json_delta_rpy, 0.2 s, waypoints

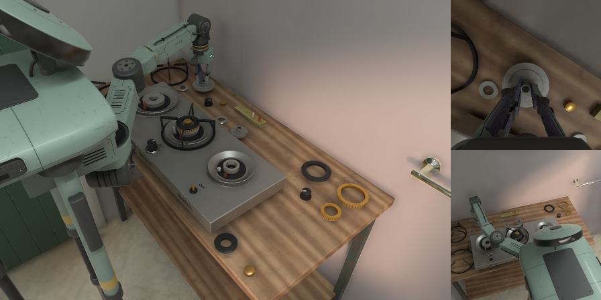R 806 391 61, 9 5 -99, 50 -87 0, 18. Base. Camera 25 -737 840, 47 59 -65, 79 -62 1

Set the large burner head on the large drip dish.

{"arm": {"position": {"x": -34.3, "y": -4.8, "z": 26.0}, "rotation": {"roll": -0.3, "pitch": 0.1, "yaw": 0.3}, "grip": 0.06}, "base": {"forward": 0.3, "left": 0.4, "turn_left": 0.0}}
